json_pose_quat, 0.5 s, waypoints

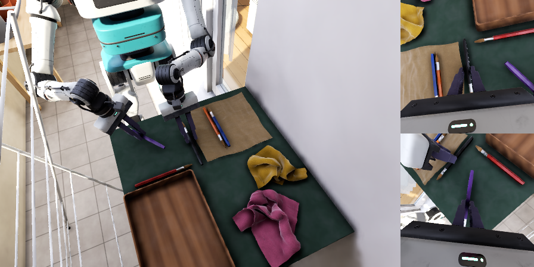R 484 -106 55, 9 38 -92, 58 -77 -26, 12. L 555 64 33, 34 10 -93, 1 -99 -11, 22. Base. Camera 1050 -75 784, -54 19 -82, 38 92 -3
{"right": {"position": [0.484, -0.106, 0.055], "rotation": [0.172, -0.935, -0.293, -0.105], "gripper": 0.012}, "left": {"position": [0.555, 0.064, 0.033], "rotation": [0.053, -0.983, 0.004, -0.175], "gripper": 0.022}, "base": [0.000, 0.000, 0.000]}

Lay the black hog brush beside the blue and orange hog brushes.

{"right": {"rotation": [0.172, -0.934, -0.294, -0.105], "gripper": 0.009}, "left": {"position": [0.553, 0.061, 0.020], "rotation": [0.052, -0.983, 0.005, -0.175]}}
